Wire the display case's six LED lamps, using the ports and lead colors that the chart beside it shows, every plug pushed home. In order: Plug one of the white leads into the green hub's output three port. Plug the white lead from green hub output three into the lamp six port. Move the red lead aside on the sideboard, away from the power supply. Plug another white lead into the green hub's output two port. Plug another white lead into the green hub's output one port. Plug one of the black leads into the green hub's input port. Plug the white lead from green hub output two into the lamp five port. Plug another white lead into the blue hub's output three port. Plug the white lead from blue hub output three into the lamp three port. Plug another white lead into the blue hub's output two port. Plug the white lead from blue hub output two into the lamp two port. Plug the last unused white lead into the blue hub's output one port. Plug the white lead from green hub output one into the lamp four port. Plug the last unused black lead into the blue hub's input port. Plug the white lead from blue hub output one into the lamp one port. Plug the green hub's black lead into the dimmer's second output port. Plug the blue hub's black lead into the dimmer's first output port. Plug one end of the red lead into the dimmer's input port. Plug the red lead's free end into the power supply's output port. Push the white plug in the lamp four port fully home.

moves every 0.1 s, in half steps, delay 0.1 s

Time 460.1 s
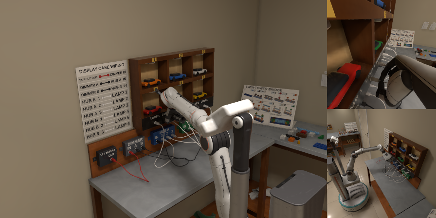C518 R503648653466587537574500567000t524557654i526577656m509564589r486559580l469560573e546617512

Rr499502499
hold
R495500503
hold
R493500506
R492500508
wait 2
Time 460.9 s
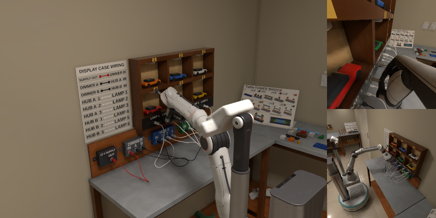C518 R503648653466586537574500567000t524557654i526577656m509564589r485561579l469560572e546617513

R494500501t502510494i502489494m500500502r500500501l501499501
R497500497t501502497i501497497m500498507r500497504l501498505
Rt500493500i499506499m500498512r500499507l501497509
Rt500491501i499509500m500498513r500498508l501497509
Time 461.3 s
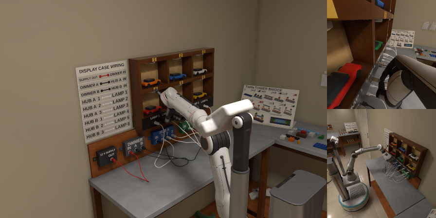C518 R503648653466586537574500568000t524555653i526579656m509562595r486559584l469558577e546616512

R500498498t500490502i498509501
Rt500495501i499505501r500500503l501499504
Rm499501503r500500503
Rr500500503
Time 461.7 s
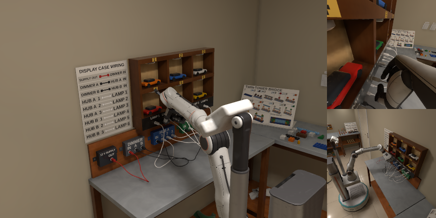C518 R502648653466587537574500568007t524546655i525587656m509562604r486559590l470555584e546617512

Ri500499500r500500503
Ri500499500r500499502
R503496495t500497500i500502500r500499502
R516482482t500492500i499508500
R531468466t500492500
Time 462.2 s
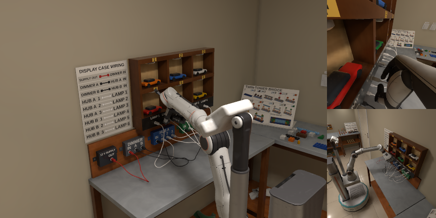C518 R503648653466587537574500568009t524545655i525588657m509562606r486557593l470555584e547616511

R547464441
R556476420498502500500
R557500406
R552526401498502500500
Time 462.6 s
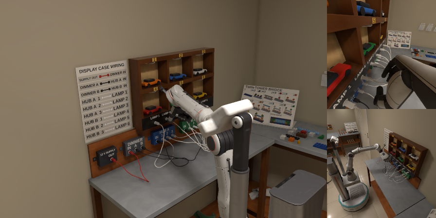C518 R515643636466586537574500567020t524538655i524595657m508562606r486557594l470555584e555610493

R544548405
R536556413497500497500
R529554425
R522544441498498499500
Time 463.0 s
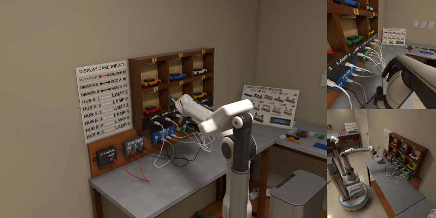C518 R523653619466586538574500567020t524538655i524595657m508562606r486557594l470555584e564610473

R516534457
R511524470
R504512484
hold
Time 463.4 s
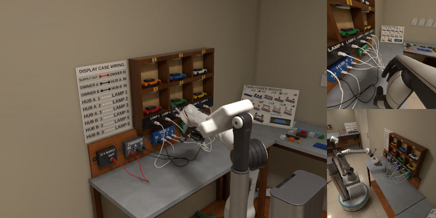C518 R526660610466586537574500567020t524538655i524595657m508562606r486557594l470555584e567611466

hold
hold
hold
hold
